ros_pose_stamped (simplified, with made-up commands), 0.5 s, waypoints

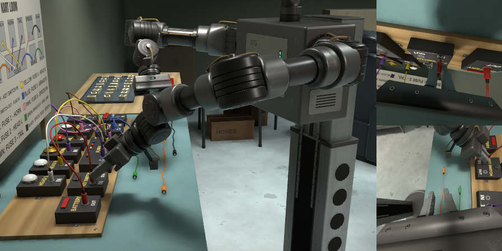R 449 -84 181, 7 64 -76, 99 -11 0, 23. L 671 31 72, 66 -38 -65, 49 87 0, 11. Base. Camera 884 1103 536, -39 -87 -30, -91 41 -1
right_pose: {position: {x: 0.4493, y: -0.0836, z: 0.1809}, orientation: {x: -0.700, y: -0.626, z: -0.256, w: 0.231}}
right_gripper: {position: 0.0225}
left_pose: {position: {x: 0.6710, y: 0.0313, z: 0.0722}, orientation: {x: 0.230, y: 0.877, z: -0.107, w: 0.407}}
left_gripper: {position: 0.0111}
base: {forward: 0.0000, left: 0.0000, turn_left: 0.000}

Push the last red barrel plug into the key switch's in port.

right_pose: {position: {x: 0.4501, y: -0.0839, z: 0.1804}, orientation: {x: -0.700, y: -0.626, z: -0.255, w: 0.231}}
left_pose: {position: {x: 0.6708, y: 0.0313, z: 0.0530}, orientation: {x: 0.231, y: 0.878, z: -0.107, w: 0.405}}
left_gripper: {position: 0.0000}
